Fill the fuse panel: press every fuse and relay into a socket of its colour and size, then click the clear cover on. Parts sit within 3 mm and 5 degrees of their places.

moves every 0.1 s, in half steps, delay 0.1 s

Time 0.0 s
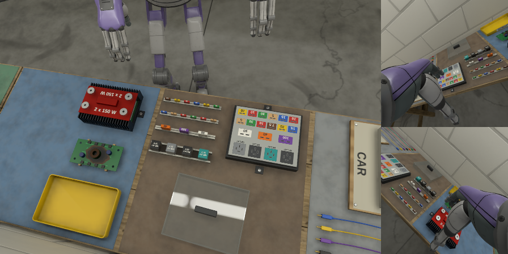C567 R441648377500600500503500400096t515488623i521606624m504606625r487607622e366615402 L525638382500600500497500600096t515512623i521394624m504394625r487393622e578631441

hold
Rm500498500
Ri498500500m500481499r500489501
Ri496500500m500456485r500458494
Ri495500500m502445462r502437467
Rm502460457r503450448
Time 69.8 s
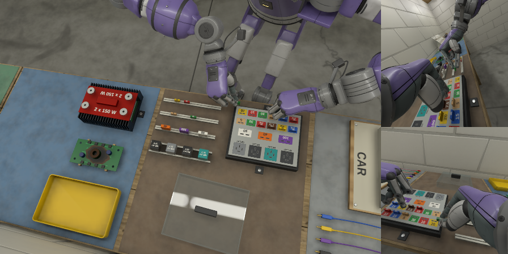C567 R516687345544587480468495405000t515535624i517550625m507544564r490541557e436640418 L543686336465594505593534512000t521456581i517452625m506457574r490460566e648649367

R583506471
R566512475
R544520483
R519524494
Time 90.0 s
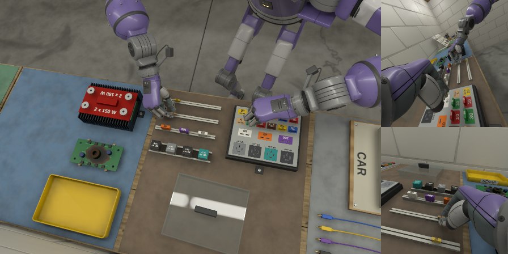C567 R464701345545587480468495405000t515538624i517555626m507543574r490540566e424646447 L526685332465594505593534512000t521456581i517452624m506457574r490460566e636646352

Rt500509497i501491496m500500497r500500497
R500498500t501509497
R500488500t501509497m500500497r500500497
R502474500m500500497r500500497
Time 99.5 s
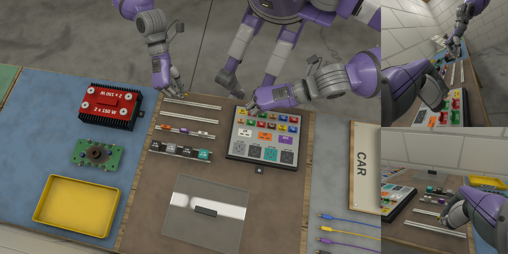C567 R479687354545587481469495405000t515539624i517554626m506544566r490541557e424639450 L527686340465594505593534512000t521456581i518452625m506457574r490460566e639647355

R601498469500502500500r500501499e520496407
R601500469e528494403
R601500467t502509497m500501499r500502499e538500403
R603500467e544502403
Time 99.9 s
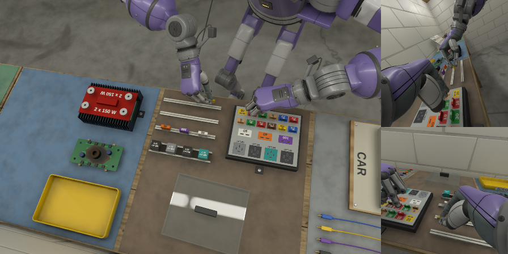C567 R498687348545587481469495405000t515539624i517554626m506544564r490542556e428638435 L527686340465594505593534512000t521456581i518452625m506457574r490460566e639647355

R593504470e547502413
R580512475
R555520484
R525524491
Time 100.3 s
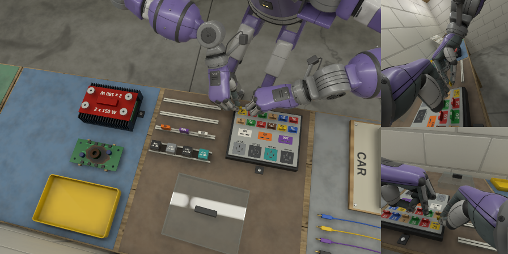C567 R517689342545587481469495405000t515538624i517554626m506545563r490544556e438639416 L527686340465594505593534512000t521456581i518452625m506457574r490460566e639647355

R506522497
hold
hold
hold
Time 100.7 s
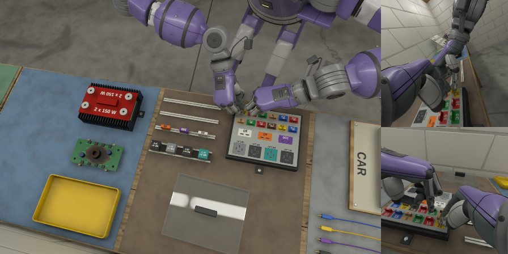C567 R519692342545587480468495405000t515538624i517554626m506545563r490544556e440642413 L527686340465594505593534512000t521456581i518452625m506457574r490460566e639647355

R498502500502500498500 L488508503
R498502500506498495500 L477514506
R498502498 L477518506
R498504498 L484518504
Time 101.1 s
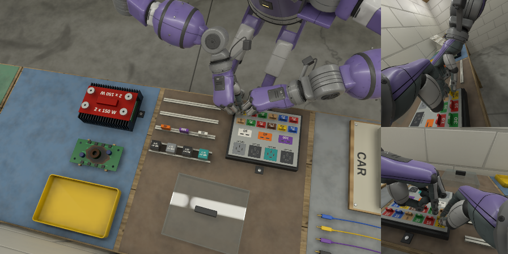C567 R519693342547587483469498405000t515538624i517554626m506545563r490544556e440642413 L524688341465594505593534512000t521456581i518452625m506457574r490460566e636647353

L492516501
R500504500 L496516500
R500504500 L500516500
R500506500 L500518502
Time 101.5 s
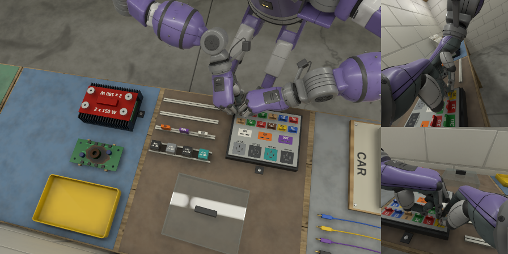C567 R518694342547587483469498405000t515538624i517554626m506545563r490544556e440643413 L523691341465594505593534512000t521456581i518452624m506457574r490460566e635647352

R500506500 L500520502
R500504498 L500526502i499499500
R500506498 L502530502
L502534502i499500500
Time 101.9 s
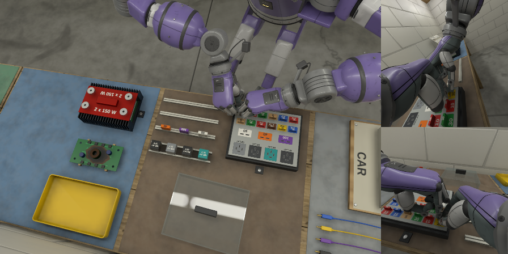C567 R518695342547587483469498405000t515538624i517554626m506545563r490544556e440644413 L522692341464593504593535512000t521456581i517452624m506457574r490460566e635648352

R500500498 L500530502i500501500
Li500501500
Li499499500
Rt503507498i500494498
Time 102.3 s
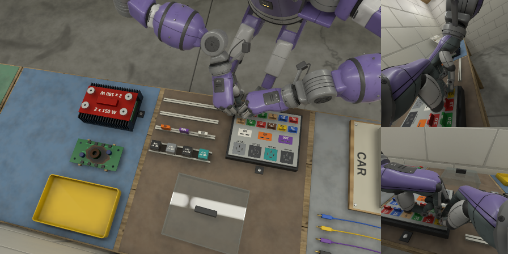C567 R518695342547587483469498405000t515538624i517554626m506545563r490544556e440644413 L522693341463593504592536512000t521456581i517453624m506457574r490460566e635648352

Rt502504499i500496499r500499501 L502526502i499498501
Rt501501500i500499500r500500501 L502512500i500501500
Rt500499500i501500500r500501500 L500496500i499500500
R500498498t500499500i501501500r500501499 L502480498i500499500
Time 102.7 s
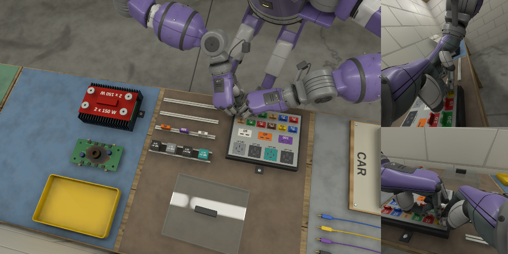C567 R518695341547587483469498405000t515537625i517555626m506545563r490544556e440644413 L523693341465593505593534513000t521456581i517452624m506457574r490460566e635648352

R500492498t500499500i500502500 L508468497
R496478498t500499500i500503500 L510466499i500499500
R483466496t500495499i499507499m500500502r500499502 L512466497
R453470489500498500500t500494500i499508500m500501504r500498505 L525468485i500498501
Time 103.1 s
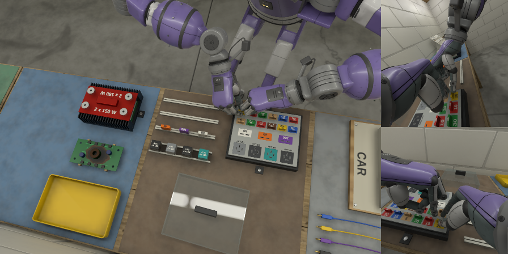C567 R518692341547587483469498405001t515535625i517557626m506545563r490544555e440642413 L524687341465594505593534512000t521456580i518454624m506457574r490460566e636647353

R423480480i498506500m500498507e471480545 L541468472i500498501
R407492476498496502500t500498500m500500504r500499505e473484547 L554480460
R403498474498496504500m500498505r500499505 L561492453
R399500472498496504500m500499504r500499505 L565500449
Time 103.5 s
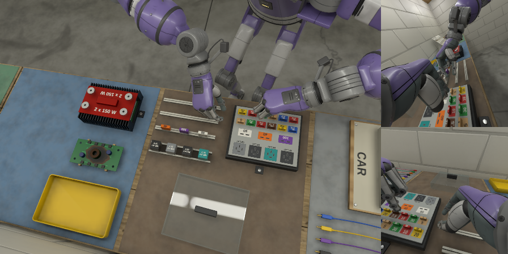C567 R502688337546587483471497404009t515530624i515564626m506544569r490542562e435638421 L534681334465594505593534512000t521456581i518452625m506457574r490460566e641647358

R399506474498496504500r500499503 L565504451
R403506474m500500502 L565502451
R411516477498498502500m500501502 L563502451
R438532484 L558502456
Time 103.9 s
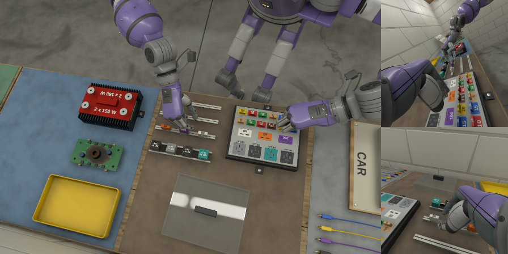C567 R478690330545588483474495404008t515530624i515564626m506543574r490541565e430639430 L550682322465593505593534512000t521456581i518452625m506457574r490460566e647648366

R467542491r500500501 L546500463e505506508
R486540497e502514498 L537500470e502506504
R496528498 L526500479e502504504
L513500491e500500502
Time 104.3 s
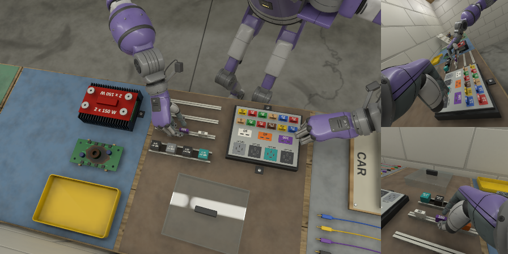C567 R473697329545588483474495404009t515530624i515564626m506544574r490541566e430642430 L557681316465593505593534512000t521456581i518452625m506457574r490460566e648649367

R502506502 Le500502500
hold
hold
R498500500
R496500500500498500500
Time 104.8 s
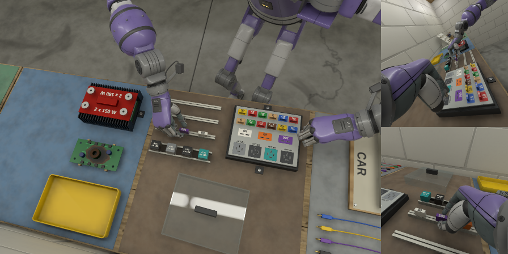C567 R473698329544588483474495404009t515530624i515564626m506544574r490541566e430643429 L559682316465594505593534512000t521456581i518452625m506457574r490460566e648649367

hold
hold
hold
Rt500504500i501494500
hold
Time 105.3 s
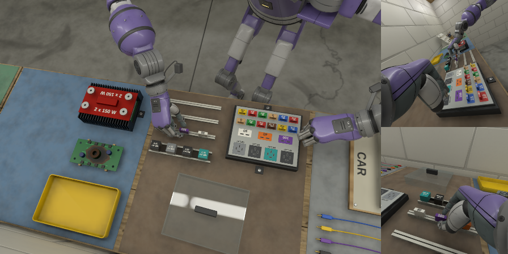C567 R473698329545588483475495403009t515530624i515564626m506544574r490541566e430643430 L559682316465594505593534512000t521456581i518452625m506457574r490460566e648649367

Rt500504500i501494500
Rt500504500i500494500
Rt500504500i500494500
Rt500504500
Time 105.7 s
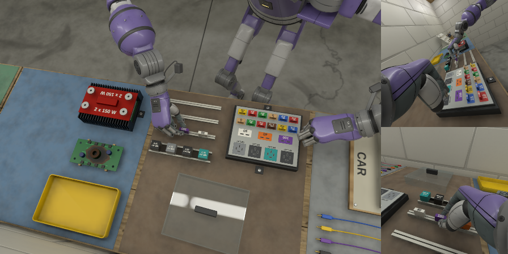C567 R473698329545588483475495403000t515535624i516557626m506544575r490541566e430643430 L559682316465594505593534512000t521456581i518452625m506457574r490460566e648649367

R500500500t500503499i501494498m500500499r500500499
Rt501507497i502490496m500500497r500500497
Rt501510496i502488495
Ri502490496m500500497r500500497
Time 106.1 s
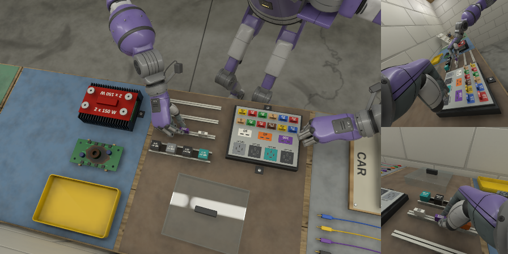C567 R473698329545588483475495403000t515535624i516554626m506544573r490541564e430643430 L559682316465594505593534512000t521456581i518452625m506457574r490460566e648649367

R500492500t501511497i502489497m500500497r500500497
R500480500i502489496m500500497r500500497
R502460500m500500497r500500497
R506438499
